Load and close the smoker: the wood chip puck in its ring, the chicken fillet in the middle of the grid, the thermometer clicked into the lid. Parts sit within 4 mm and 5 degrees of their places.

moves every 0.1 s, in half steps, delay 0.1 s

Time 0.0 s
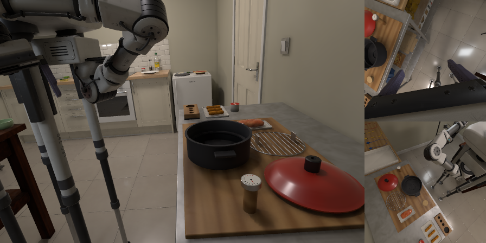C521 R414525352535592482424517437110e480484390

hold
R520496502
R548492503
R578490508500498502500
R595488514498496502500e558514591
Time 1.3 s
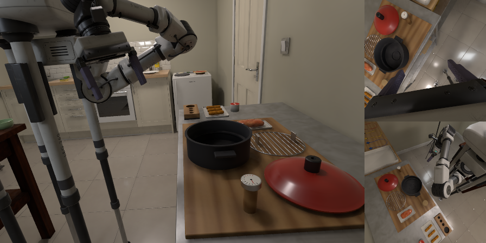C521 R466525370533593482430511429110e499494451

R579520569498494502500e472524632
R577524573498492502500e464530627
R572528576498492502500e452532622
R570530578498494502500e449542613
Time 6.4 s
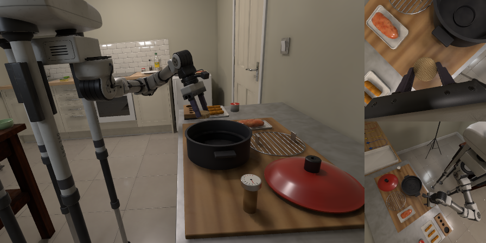C521 R516564438529594482446500416055e452544519

R514460405
R515474399e596466448
R516488395
R516502395
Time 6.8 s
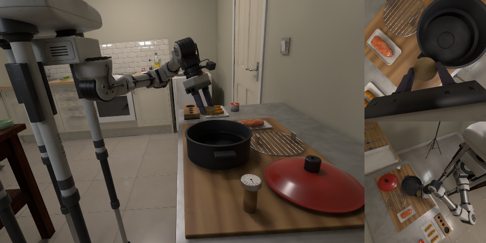C521 R518558419529594482445501416055e468536511

R515516397
R515532403498500500500
R513552419
R511566441
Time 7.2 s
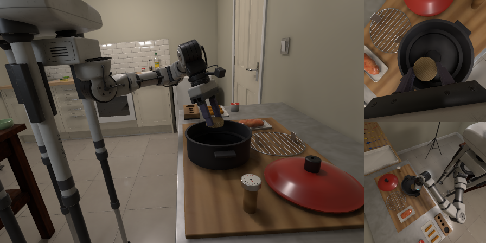C521 R522563398529594482446500416055e485532496

R504562466
R501546488
R500524498
R500508500
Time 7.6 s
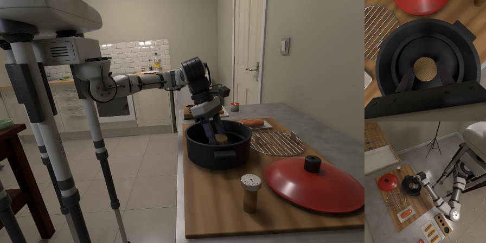C521 R523574391529594481446500416055e490537490

hold
hold
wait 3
R498512502
R496526504
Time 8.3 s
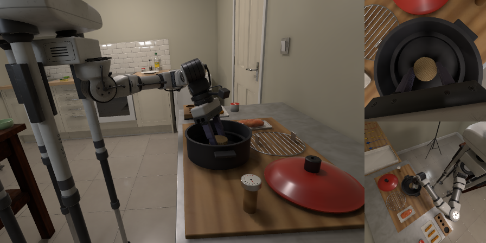C521 R523574391529594481446500416055e490537490

R496528502
R498522500
R500518500
R502516500
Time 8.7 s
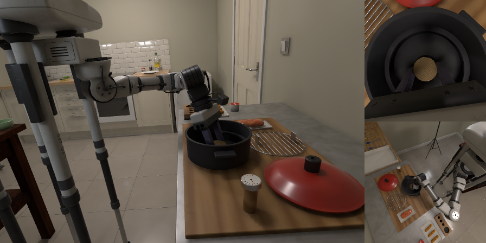C521 R522580392529594481446500416055e489540491

R500510500e498512500
hold
hold
hold
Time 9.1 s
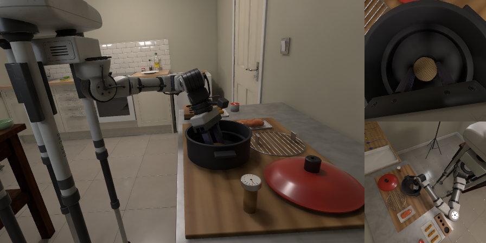C521 R522582392529594481446500416055e488542491

R500502500500502500516
hold
hold
hold
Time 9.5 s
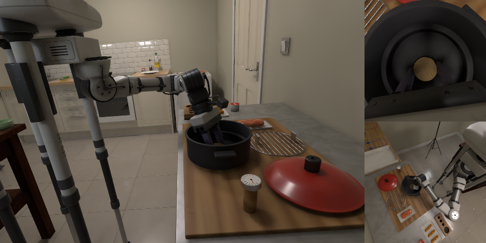C521 R522582392529594481445500416062e488542491

hold
hold
hold
hold
R502470500500498500500
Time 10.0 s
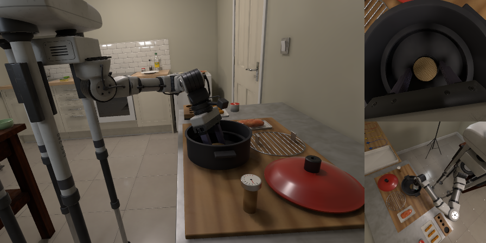C521 R522582392529594481445500416071e488542491

R506440501500496498500
R518420504499490494500
R535412508497482490500
R561422511495476487500
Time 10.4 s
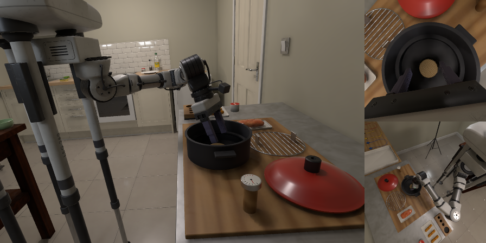C521 R525569392533593482450501413071e489536491

R583444515496474485485
R599468519496474483500
R604486521496474483500
R604502521496474483500
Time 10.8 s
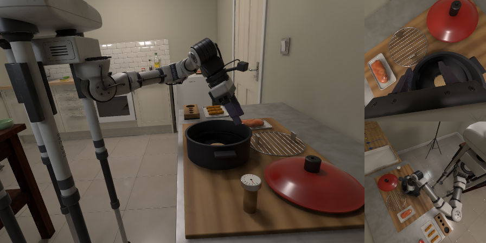C521 R546558396547587487470502405055e491529488

R604512521496472483500
R604522521496472483500e514520479
R602528521496474481500
R594536520496476483500
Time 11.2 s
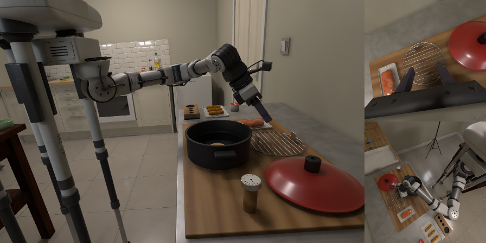C521 R566561400557582494488502401056e494530485

R583536517498480486500
R559536511499488490500
R536532506498494496500
R516518504
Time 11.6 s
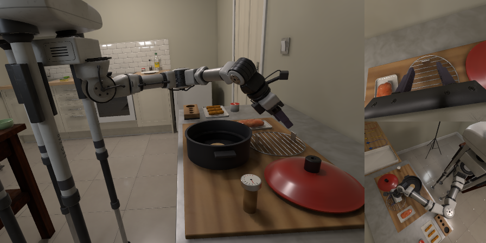C521 R581568403564577500500500400056e496535480

R504506500500500498500
hold
hold
hold
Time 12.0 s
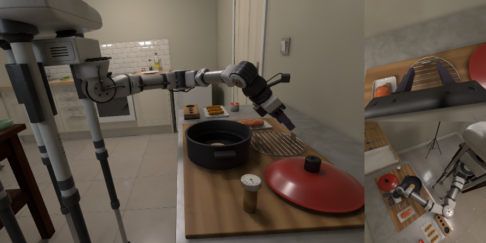C521 R583570403565576501501500400056e497536480

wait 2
R512518497
R525536495
R531546495
R530544499
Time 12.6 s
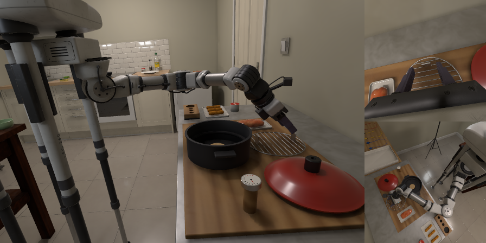C521 R585573403565576501501500400056e497538478

R520536500
R512526501
R506514501
hold
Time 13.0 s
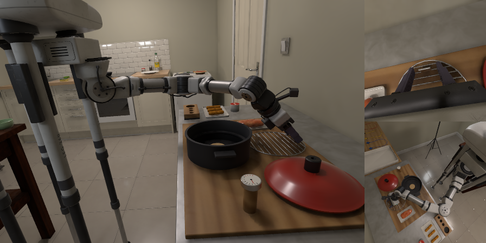C521 R590582403565576501501500400056e498542476

hold
hold
R500500500500500500462
hold
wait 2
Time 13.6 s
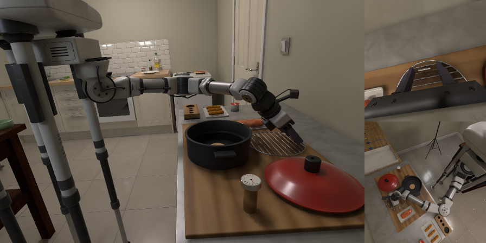C521 R590582402565576501501500400056e498542476

hold
hold
hold
hold
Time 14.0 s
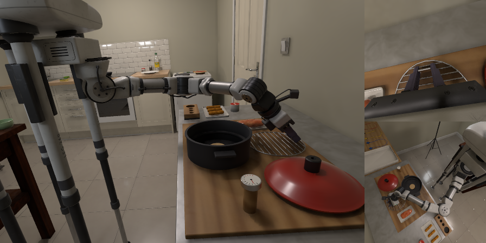C521 R590582402565576500501500400028e498542476

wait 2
R500472500
R500442500
R498412500
R496398500
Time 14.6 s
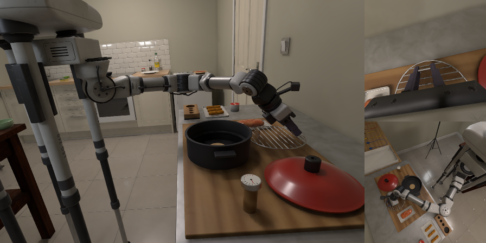C521 R590574403565576501501500400028e498539476

R490392497
R480394496
R461402492
R441416488
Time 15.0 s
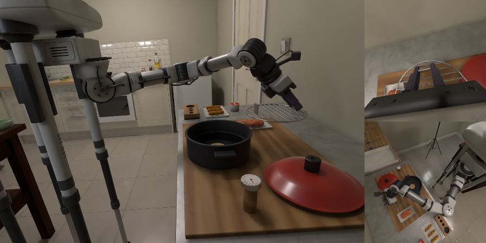C521 R587551402565576500501500400028e499528475

R421442483
R406468480500498502500
R398494479
R396516479
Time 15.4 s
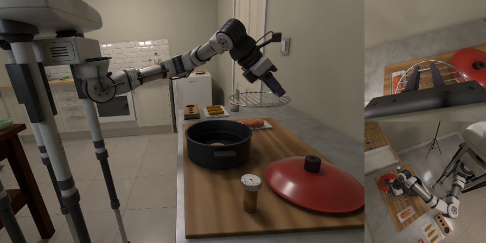C521 R566540397565576501501500400028e496520479

R400534479
R404544479
R414554480
R427560484
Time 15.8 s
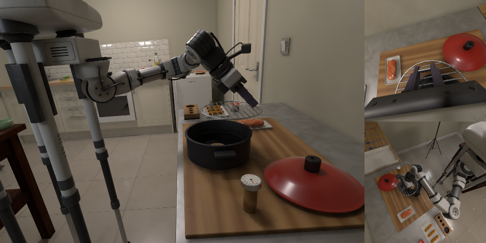C521 R545549393565576501501500400028e495523481

R451556491
R474544495
R490524497
R498508500
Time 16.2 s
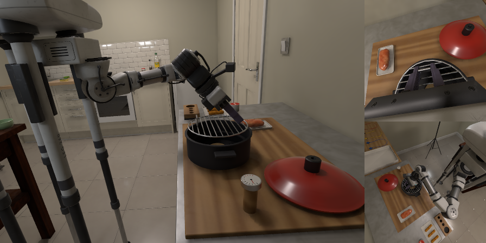C521 R539558392565576501502500400028e496527481

hold
R500500500
hold
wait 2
R502510500
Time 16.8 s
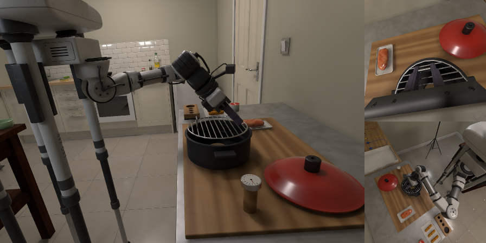C521 R539558392565576501502500400028e496527482

R502524498
R502536498
R500540498
R498538500
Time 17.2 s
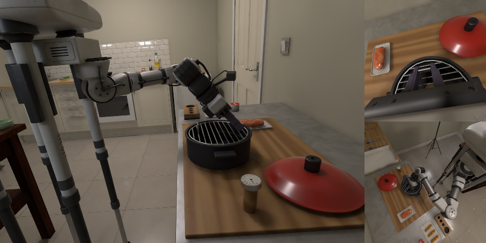C521 R539564392565576501502500400028e496529482

R498534500
R500528500
R500522500
hold
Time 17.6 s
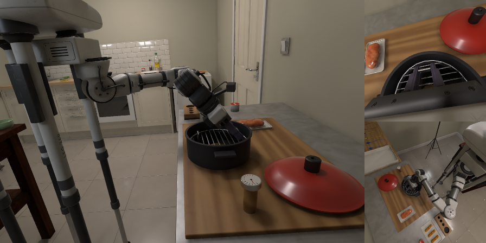C521 R539571392565576501502500400028e496533482

R498502500
hold
hold
R500502500500500500515
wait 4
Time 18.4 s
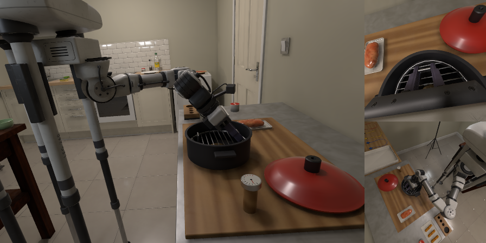C521 R539572392565576501502500400032e495534482

hold
hold
hold
R500470502
R502440504
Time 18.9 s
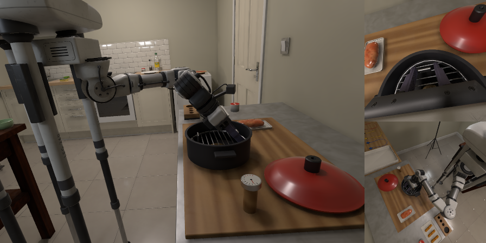C521 R539572392565576501502500400043e495533482

R510432523
R519444544
R530464572500500502500
R538484591500502502525
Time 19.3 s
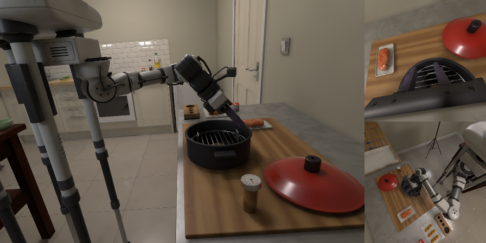C521 R541560397565576501502500400043e493528486

R541502599
R541512601500500502500
R541518599
R540522597
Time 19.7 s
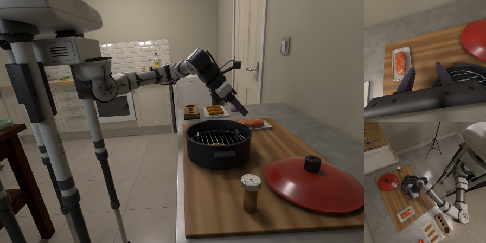C521 R550559417563577500501500400059e481531501

R538524593
R537524587500500502500
R527522567
R517518544
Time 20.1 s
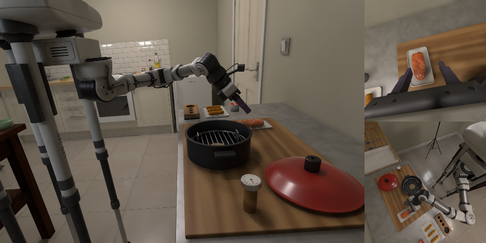C521 R558564437563578500501500400068e469536510

R508510521
hold
hold
R500498500
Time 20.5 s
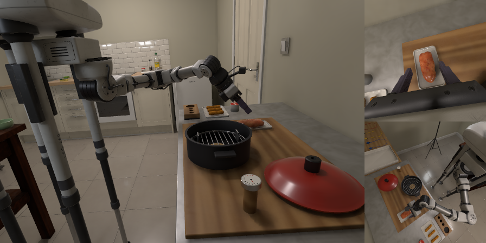C521 R561566443562578500501499400068e466538512

hold
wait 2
R510522497
R521546496
R525556497
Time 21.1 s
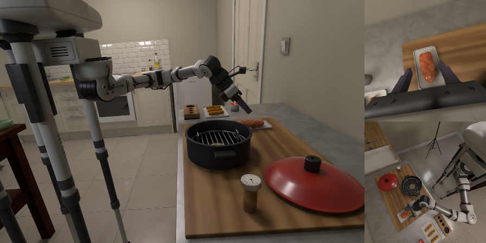C521 R561568443562578500501500400068e467538511

R522556498502498500500
R516544500
R508532499
R504516500
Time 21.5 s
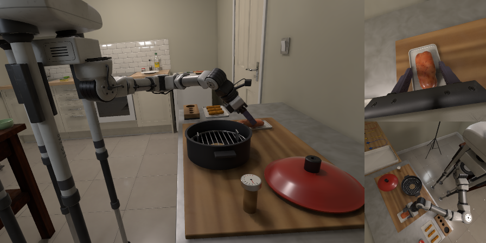C521 R566579442562578501502500400068e469544509

hold
hold
R500500500500500500478
hold
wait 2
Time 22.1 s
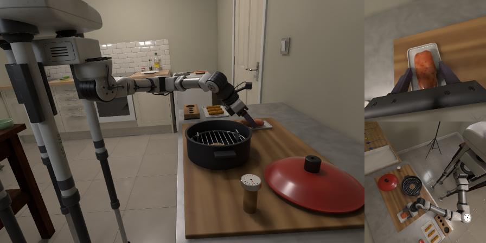C521 R567581443562578501502500400061e469545509

hold
hold
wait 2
R498474498500502500500
R495448493500508500500
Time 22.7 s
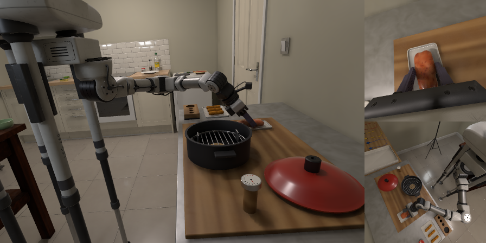C521 R567581443562578501502500400051e469544509

R488440483500520500500
R481446474500530500500
R477454467500536500500
R474462463500538500500
